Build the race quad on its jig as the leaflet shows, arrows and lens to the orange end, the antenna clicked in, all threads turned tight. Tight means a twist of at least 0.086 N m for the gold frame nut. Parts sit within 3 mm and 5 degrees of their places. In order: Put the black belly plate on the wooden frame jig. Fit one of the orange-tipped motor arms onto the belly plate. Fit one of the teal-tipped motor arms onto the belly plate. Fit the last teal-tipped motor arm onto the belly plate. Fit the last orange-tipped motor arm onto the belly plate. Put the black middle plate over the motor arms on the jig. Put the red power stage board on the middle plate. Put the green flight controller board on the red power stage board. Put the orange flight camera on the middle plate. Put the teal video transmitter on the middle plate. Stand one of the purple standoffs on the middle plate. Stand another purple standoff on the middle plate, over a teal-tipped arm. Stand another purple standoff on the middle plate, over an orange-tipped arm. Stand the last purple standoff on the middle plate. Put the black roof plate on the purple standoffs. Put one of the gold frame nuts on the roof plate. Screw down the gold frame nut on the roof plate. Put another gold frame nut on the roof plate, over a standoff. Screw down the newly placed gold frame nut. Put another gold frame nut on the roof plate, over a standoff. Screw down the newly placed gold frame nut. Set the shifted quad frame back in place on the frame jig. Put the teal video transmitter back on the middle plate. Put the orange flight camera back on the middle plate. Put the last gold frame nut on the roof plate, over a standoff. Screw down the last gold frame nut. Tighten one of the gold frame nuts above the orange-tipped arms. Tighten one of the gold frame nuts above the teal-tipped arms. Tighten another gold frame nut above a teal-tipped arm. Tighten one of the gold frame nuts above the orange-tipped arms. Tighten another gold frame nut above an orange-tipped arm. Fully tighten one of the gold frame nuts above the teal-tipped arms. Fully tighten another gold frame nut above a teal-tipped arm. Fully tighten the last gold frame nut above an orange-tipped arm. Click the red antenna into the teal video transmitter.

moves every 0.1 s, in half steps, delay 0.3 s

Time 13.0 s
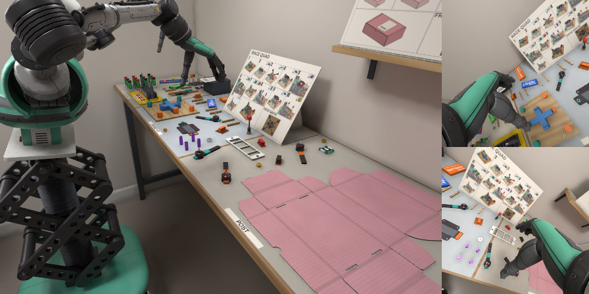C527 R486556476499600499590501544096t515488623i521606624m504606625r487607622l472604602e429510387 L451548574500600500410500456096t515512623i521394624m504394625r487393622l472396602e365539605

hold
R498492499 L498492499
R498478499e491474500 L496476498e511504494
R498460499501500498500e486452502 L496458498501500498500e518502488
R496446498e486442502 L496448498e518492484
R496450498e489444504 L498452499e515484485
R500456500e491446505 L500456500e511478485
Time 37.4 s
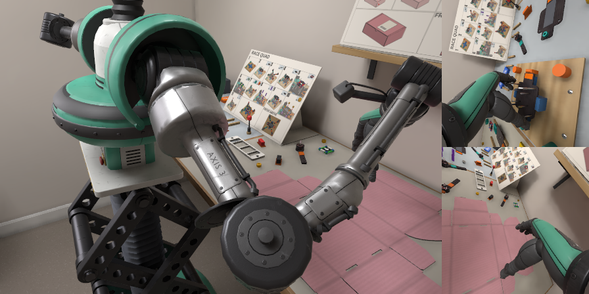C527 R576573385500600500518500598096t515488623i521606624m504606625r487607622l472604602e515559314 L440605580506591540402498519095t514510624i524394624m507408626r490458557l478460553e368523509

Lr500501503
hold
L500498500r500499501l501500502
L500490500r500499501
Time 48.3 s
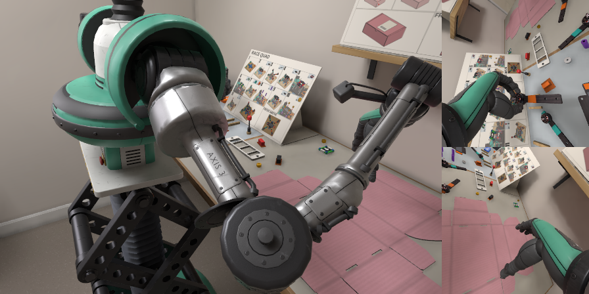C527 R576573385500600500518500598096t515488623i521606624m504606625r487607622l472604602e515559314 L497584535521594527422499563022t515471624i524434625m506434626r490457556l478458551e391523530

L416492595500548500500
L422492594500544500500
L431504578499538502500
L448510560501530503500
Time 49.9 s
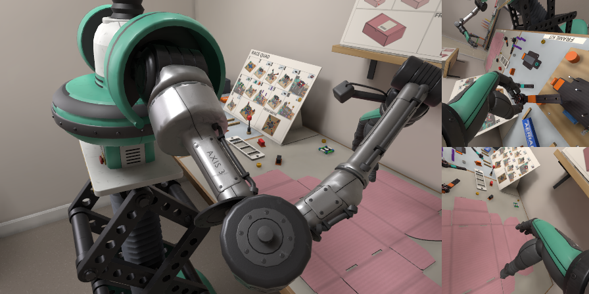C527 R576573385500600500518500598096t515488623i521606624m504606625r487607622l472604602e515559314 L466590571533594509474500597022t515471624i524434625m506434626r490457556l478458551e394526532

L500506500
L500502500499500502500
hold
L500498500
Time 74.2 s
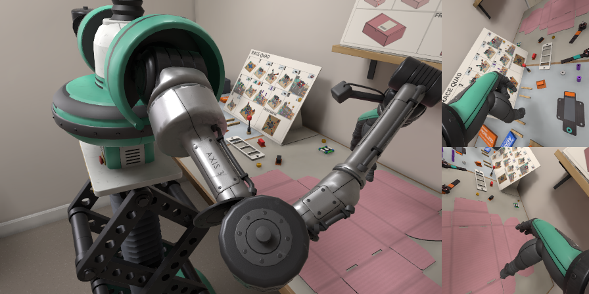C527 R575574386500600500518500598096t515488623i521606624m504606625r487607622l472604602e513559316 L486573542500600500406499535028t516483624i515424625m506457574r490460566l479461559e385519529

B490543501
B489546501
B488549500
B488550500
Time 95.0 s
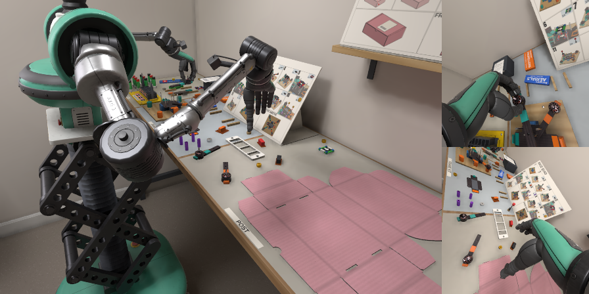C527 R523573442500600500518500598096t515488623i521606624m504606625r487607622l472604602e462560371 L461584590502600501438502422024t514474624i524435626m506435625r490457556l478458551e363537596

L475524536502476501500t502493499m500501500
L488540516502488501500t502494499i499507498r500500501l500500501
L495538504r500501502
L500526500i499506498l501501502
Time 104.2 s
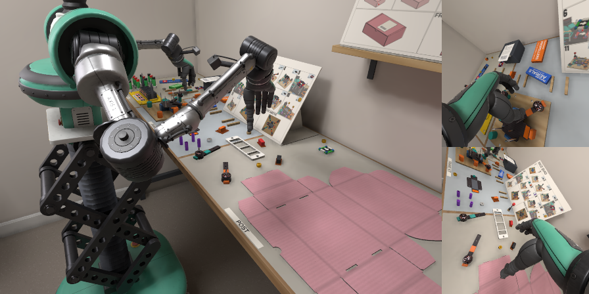C527 R523573442500600500518500598096t515488623i521606624m504606625r487607622l472604602e462559371 L465589574501600502469502405045t515483625i524423625m506423626r490460566l478461559e382547595

L558502383500508500500e613460456
L557502385499508502500e609444450
L557502385497510501500e605434438
L557502385498510499500e597428427
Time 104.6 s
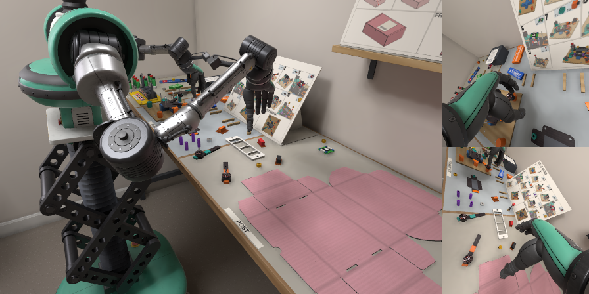C527 R523573442500600500518500598096t515488623i521606624m504606625r487607622l472604602e462559371 L478590549501600501463502407045t515483625i524423625m506423626r490460566l478461559e406550587

L556502389498508499500e588428414
L553502395497508501500e572454410
L544500410e550486420
L534500428498506499500e535500435
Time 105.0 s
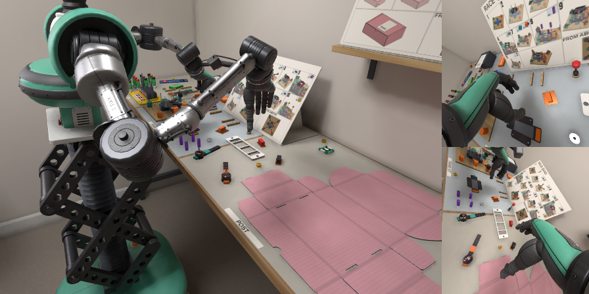C527 R523574442500600500518500598096t515488623i521606624m504606625r487607622l472604602e462559371 L491590525500600501458501409045t515483625i524423625m506423626r490460566l478461559e429536573

L523500451
L512502470
L505500487500502500500
hold
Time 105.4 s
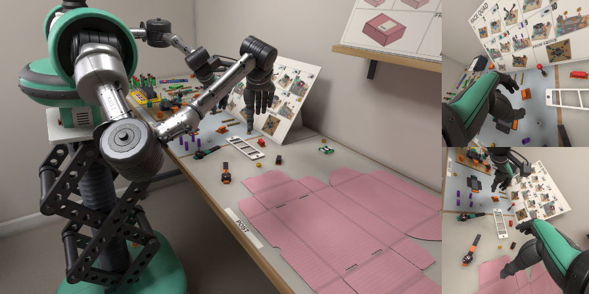C527 R523574442500600500518500598096t515488623i521606624m504606625r487607622l472604602e462559371 L500591507500600500454500411045t515483625i524423625m506423626r490460566l478461559e441531556

hold
hold
B496497500
B488491500
B479485500
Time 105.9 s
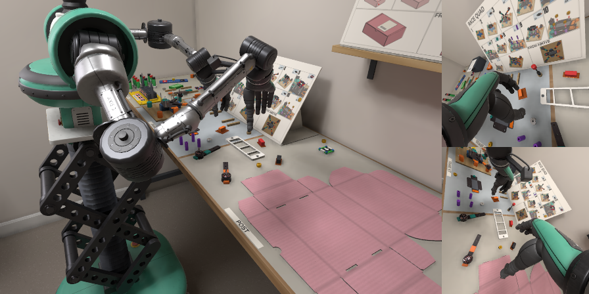C527 R523573442500600500518500598096t515488623i521606624m504606625r487607622l472604602e462559371 L501591504500600500453500412045t515483625i524423625m506423626r490460566l478461559e443531552

B472481500
B466478499
B463475499
B462474500
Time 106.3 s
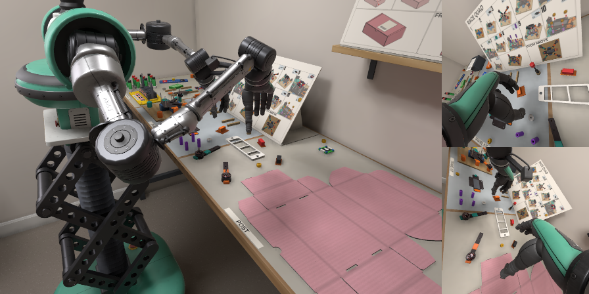C527 R521574438500600500518500598096t515488623i521606624m504606625r487607622l472604602e460559366 L499591500500600500453500412045t515483625i524423625m506423626r490460566l478461559e441531547

B464475500
B467478500
B472481499
B479486500
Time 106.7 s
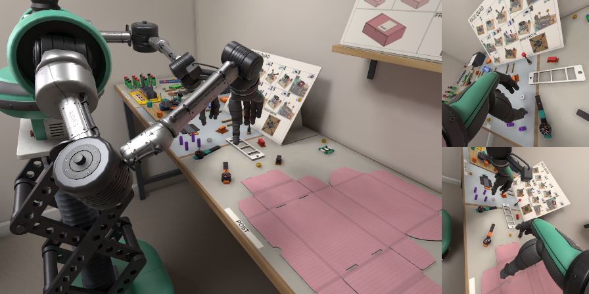C527 R512573420500600500518500598096t515488623i521606624m504606625r487607622l472604602e451559349 L490591482500600500453500412045t515483625i524423625m506423626r490460566l478461559e433531530

B488492500
hold
hold
hold
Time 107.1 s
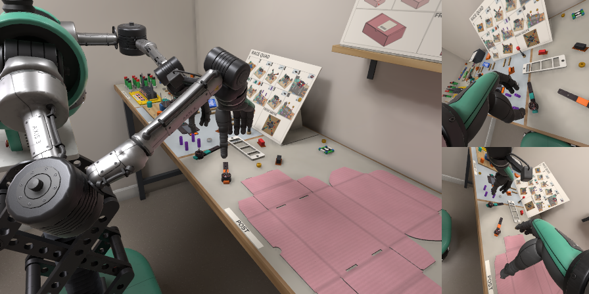C527 R505573406500600501518499598096t515488623i521606624m504606625r487607622l472604602e445559336 L483591468500600501453501412045t515483625i524423625m506423626r490460566l478461559e426531517

hold
hold
hold
hold
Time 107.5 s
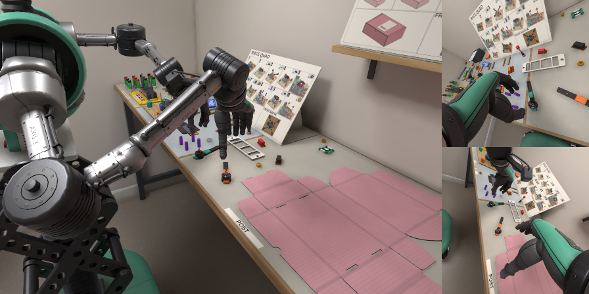C527 R505574407500600500518500598096t515488623i521606624m504606625r487607622l472604602e444559335 L484591469500600500453500412045t515483625i524423625m506423626r490460566l478461559e426531516

hold
L501510503
L500524500
L500544500e497540498
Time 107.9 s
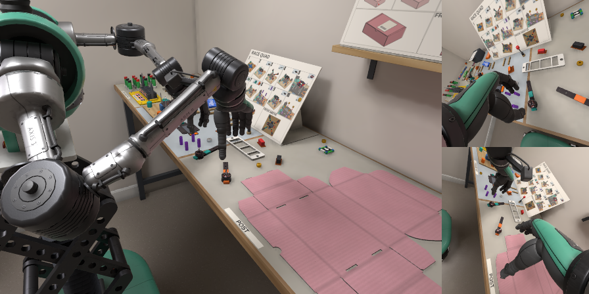C527 R505573406500600500518500598096t515488623i521606624m504606625r487607622l472604602e444559335 L483591468500600500453500412045t515483625i524423625m506423626r490460566l478461559e425531516

L500562500e493558496
L501568503e490564497
L501562503498500499500e491552495
L501550503e489546496
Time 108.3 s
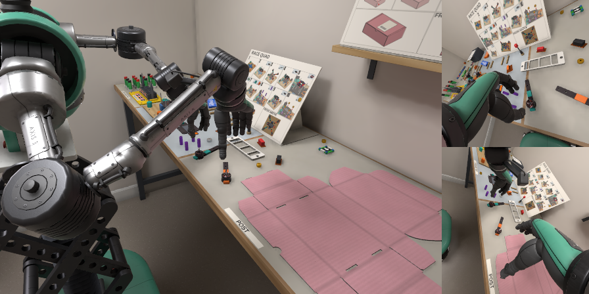C527 R505573406500600500518500598096t515488623i521606624m504606625r487607622l472604602e444559335 L483596468500600500453500412045t515483625i524423625m506423626r490460566l478461559e425535516

L500536500e490542494
L500528500e490536494
L500522500e493526496
L500510500e497512498
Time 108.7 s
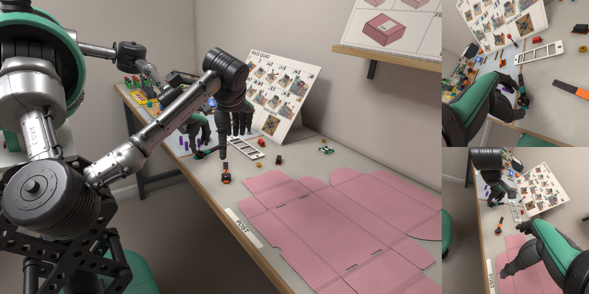C527 R505573406500600500518500598096t515488623i521606624m504606625r487607622l472604602e444559335 L484609469500600500453500412045t515483625i524423625m506423626r490460566l478461559e423547515

hold
hold
hold
Lt500498500i500502500m500503500
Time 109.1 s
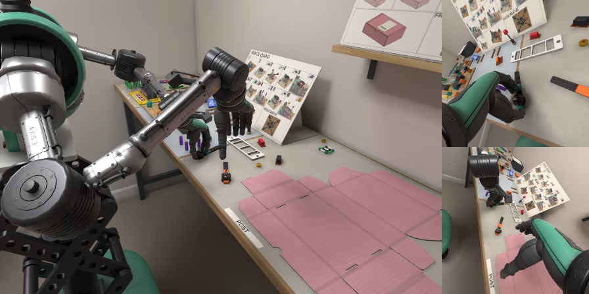C527 R505574406500600500518500598096t515488623i521606624m504606625r487607622l472604602e444560335 L483614469500600500453500412045t515483625i524423625m506423626r490460566l478461559e422552514

Lt500495500i500505500m500506500
hold
Lt500495500i500505500m500506500
Lt500496500i500504500m500506500
Lt499496500i500504500m500506500
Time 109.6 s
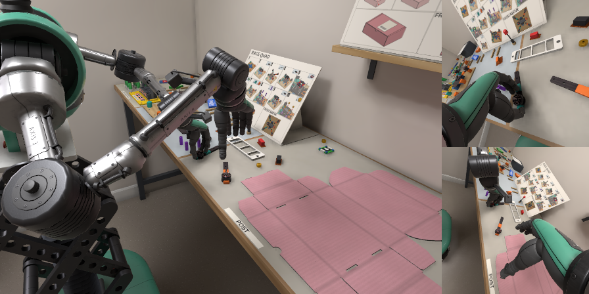C527 R505573406500600500518500598096t515488623i521606624m504606625r487607622l472604602e444559335 L483614468500600500453500412038t515480625i524427625m506428626r490460566l478461559e422552514

Lt499495500i500504500m500506500
Lt500495500i500504500m500506500
Lt500500499i500504500m500501499
Lt500500499i500505500
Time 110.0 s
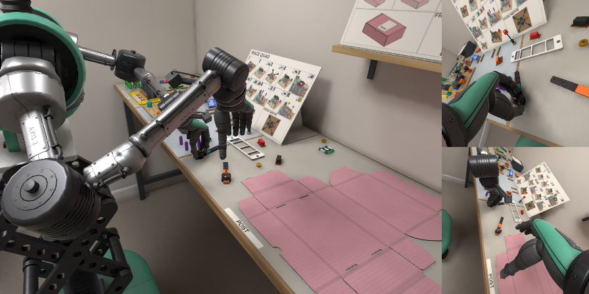C527 R505573406500600500518500598096t515488623i521606624m504606625r487607622l472604602e444559335 L483614468500600500453500412027t515475625i524432625m506435626r490460566l478461559e422552514

Li500505500
Li500505500
L500500500t500496500i500500499m500502500
Lt501491499i499501499m500503499r500500497l501500498
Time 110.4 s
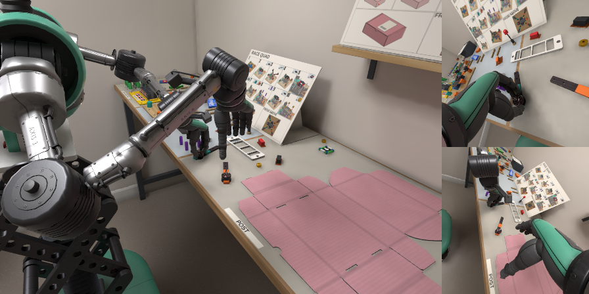C527 R505574406500600500518500598096t515488623i521606624m504606625r487607622l472604602e444560335 L483614468500600500453500412024t515476624i524437625m506436625r490460566l478461559e422552514

Lt501490498i499502499m500504499
Lt501491498i499505499m500505498r500500497l501500497
Lt500494499i500504499m500504499r500500497
Lr500500497l500500498
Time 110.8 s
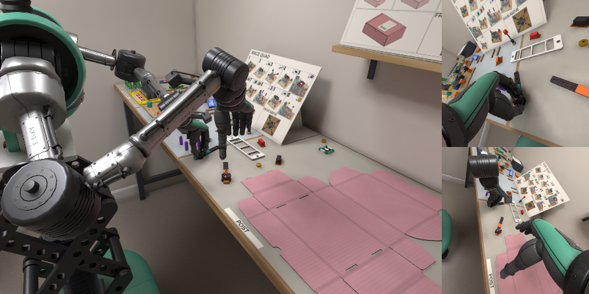C527 R505573406500600500518500598096t515488623i521606624m504606625r487607622l472604602e444559335 L483614468500600500453500412023t515474624i524437625m506436625r490460565l479461558e422552514

Lr500500497l500500498
L500498500m500503499r500499498l500499498
L500490500
L499478502
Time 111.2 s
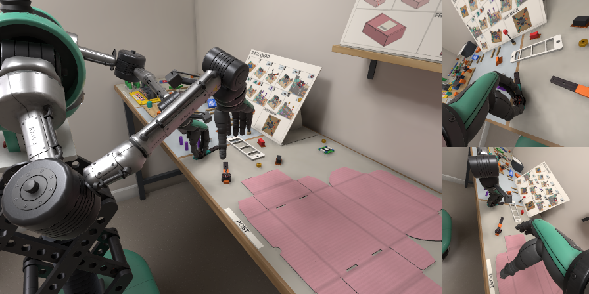C527 R505573406500600500518500598096t515488623i521606624m504606625r487607622l472604602e444560335 L483614468500600500453500412022t515475624i524438625m506437625r490460561l479461555e422552514

L497458505r499499499l500499499
L490440513500504500500
L478432538500510500500
L462436566502518501500e466464584
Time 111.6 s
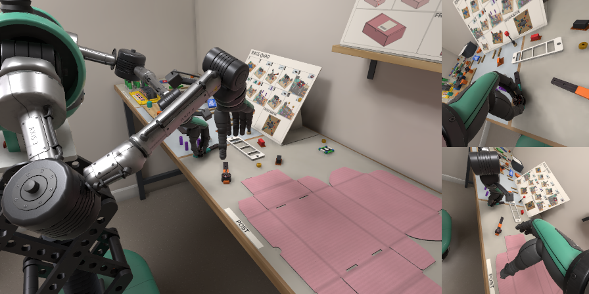C527 R505574406500600500518500598096t515488623i521606624m504606625r487607622l472604602e444560335 L483611469500600500453500412022t515475624i524438625m506437625r490459559l479460554e422552514

L449454590502524501500t500492498m500504498r500499499e442464607
L440474602500528500500t500491498l500500499e417470614
L437484607500530500500i499504499r500499498e398474610
L437484607500530500500l500500498e384472600
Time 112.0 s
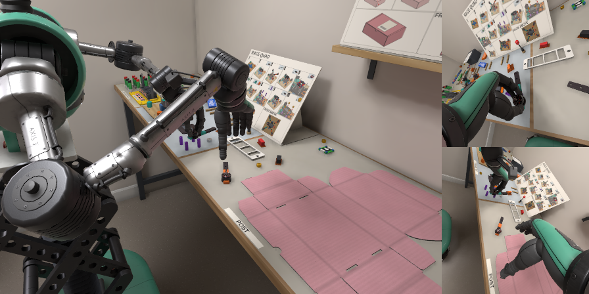C527 R505574406500600500518500598096t515488623i521606624m504606625r487607622l472604602e444560335 L478597478500600500444500417022t515475624i524438625m506437625r490458559l478459553e418546526

L437484607501528503500t501491498e373472586
L439482608501528503500r500499499e357472573
L439484608500528500500e347472556
L439484608500528500500e341470536
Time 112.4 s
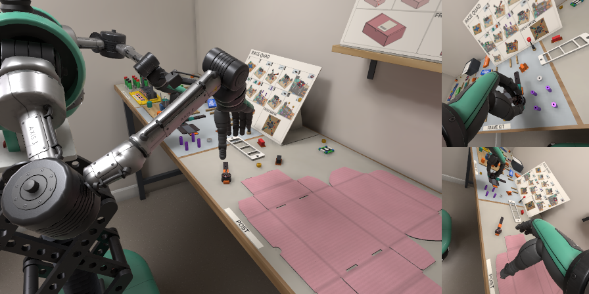C527 R505574406500600500518500598096t515488623i521606624m504606625r487607622l472604602e444559335 L464594501501600500428500431022t515474624i524438625m506437625r490457557l478459551e397540549

L439484608500530500500e339470517
L439482608500530500500
L437484607500528500500
L439484608500528500500
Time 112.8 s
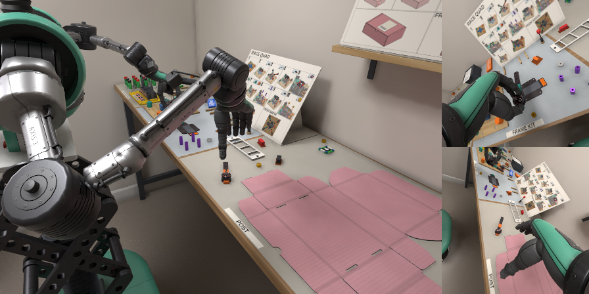C527 R505573406500600500518500598096t515488623i521606624m504606625r487607622l472604602e444560335 L451590524500600500414500448022t515474624i524438625m506437625r490457556l478459551e365534561

L438484610500530500500
L439482608500530500500
L439482608502530501500
L440484606502530501500
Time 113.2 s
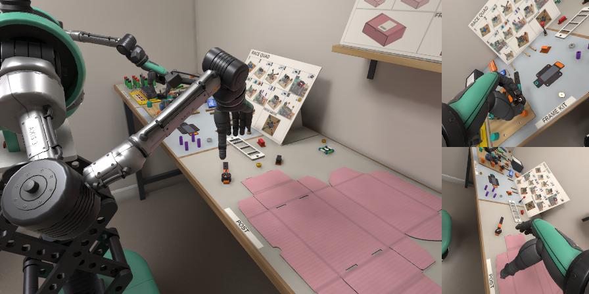C527 R505573406500600500518500598096t515488623i521606624m504606625r487607622l472604602e444560335 L438587547500600499405500468022t515474624i524438625m506437625r490457556l478459551e335529558

L442484603500530500500
L445486597500528500500
L453494583500524500500
L464506563500520500500
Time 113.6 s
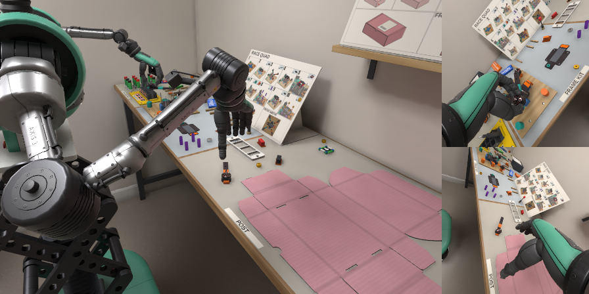C527 R505573406500600500518500598096t515488623i521606624m504606625r487607622l472604602e444560335 L424583570500600500401500488022t515474624i524438625m506437625r490457556l478459551e320526551

L478526538500512500500
L490540517502506501500
L497538505t500493498m500504499
L497526501t500494499i500503499m500503499r500501501l501500501
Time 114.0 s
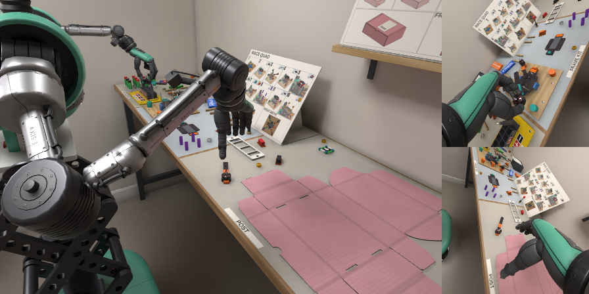C527 R505573406500600500518500598096t515488623i521606624m504606625r487607622l472604602e444560335 L415583586500600499400500504022t515474624i524438625m506437625r490457556l478459551e318526550

L498512499
Lr500501501l501500502
Lr500500501
hold
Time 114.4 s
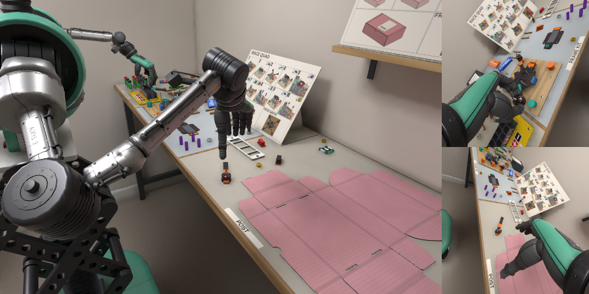C527 R505573406500600500518500598096t515488623i521606624m504606625r487607622l472604602e444560335 L414590588500600500400500506022t515474624i524438625m506437625r490457557l478459551e319527551

L500500500
L499504497500496500500
L498510495498494499500
L500514496
L499516497500498500500
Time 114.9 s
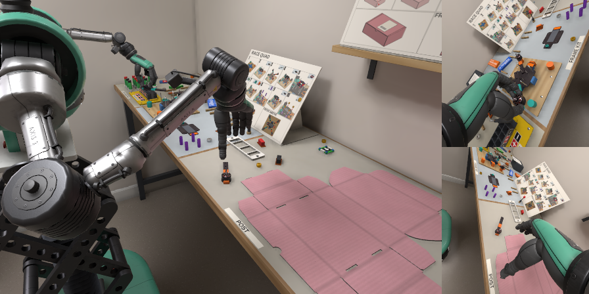C527 R505573406500600500518500598096t515488623i521606624m504606625r487607622l472604602e444559335 L414591588500600500400500506022t515474624i524438625m506437625r490458558l479459553e319527551

hold
L500502500
hold
hold
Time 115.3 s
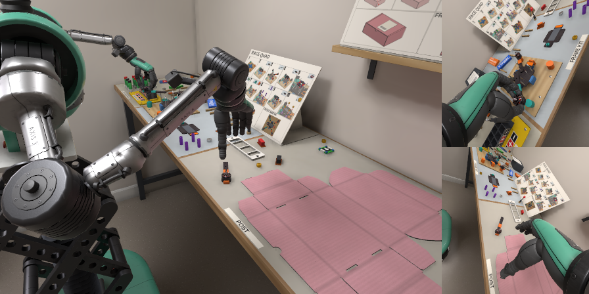C527 R505573406500600500518500598096t515488623i521606624m504606625r487607622l472604602e444559335 L414594587500600500400500503022t515475624i524438625m506437625r490457558l479459553e319527551

L500494500
L500488500
L500490500
hold
hold
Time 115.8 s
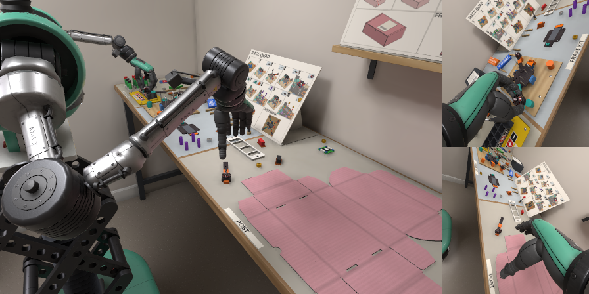C527 R505573406500600500518500598096t515488623i521606624m504606625r487607622l472604602e444559335 L414594587500600500400500503022t515475625i524438625m506437625r490457558l479459553e319527551

L498502499
L498504499
L500502500500498500500
L502500501
L500500500
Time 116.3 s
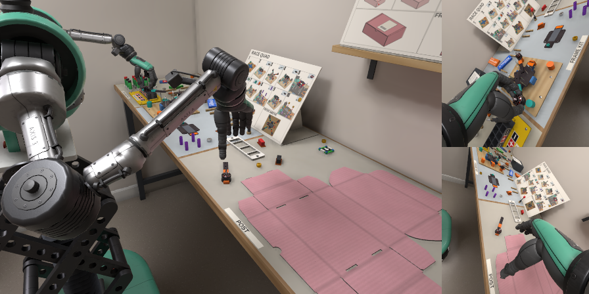C527 R505573406500600500518500598096t515488623i521606624m504606625r487607622l472604602e444559335 L414593587500600500400500503022t515475625i524438625m506437625r490457558l479459553e319526551

L497500501
L497500498
L499500497
hold
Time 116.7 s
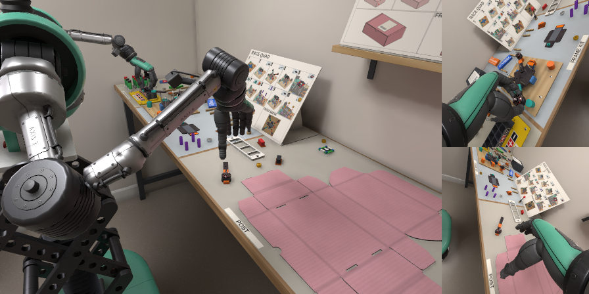C527 R505573406500600500518500598096t515488623i521606624m504606625r487607622l472604602e444559335 L414593587500600500400500502022t515475625i524438625m506437625r490457558l479459553e319526551

L503500499
L502500501
L500500504
L497500501
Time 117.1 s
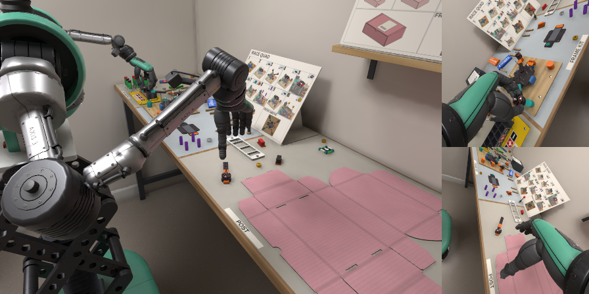C527 R505573406500600500518500598096t515488623i521606624m504606625r487607622l472604602e444559335 L414593587500600500400500502022t515475625i524438625m506437625r490457558l479459553e318526551

L497500498
L499500497
L502500497
L503502499
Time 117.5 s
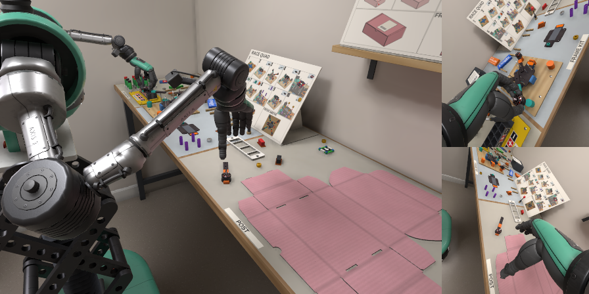C527 R505573406500600500518500598096t515488623i521606624m504606625r487607622l472604602e444559335 L414593587500600500400500502022t515475625i524438625m506437625r490457558l479459553e319526551

hold
L499500502
hold
hold
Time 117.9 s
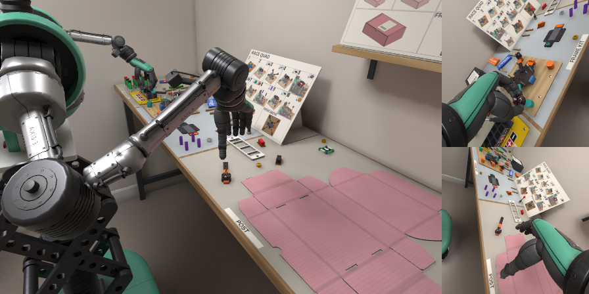C527 R505573406500600500518500598096t515488623i521606624m504606625r487607622l472604602e444559335 L414594587500600500400500502022t515475625i524438625m506437625r490457558l479459553e319526551

L500500500
Lt501493498
hold
L500502500
L500506500
L500512500
L500514500
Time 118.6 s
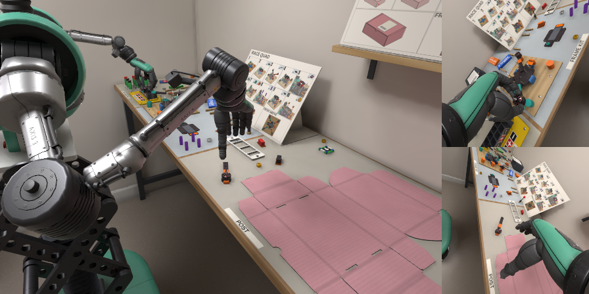C527 R505573406500600500518500598096t515488623i521606624m504606625r487607622l472604602e444559335 L414594587500600500400500502022t516474624i524438625m506437625r490457558l479459553e319526551

L500510500497500501500
hold
hold
hold
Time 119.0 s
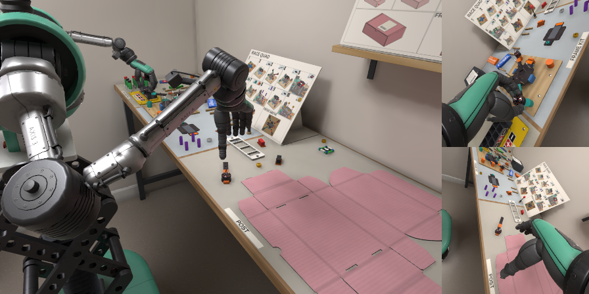C527 R505573406500600500518500598096t515488623i521606624m504606625r487607622l472604602e444560335 L414596587500600500400500502022t516474624i524438625m506437625r490457558l479459553e319527551

L500504500502502501500
L500510500502504501500
L500512500
L500510500
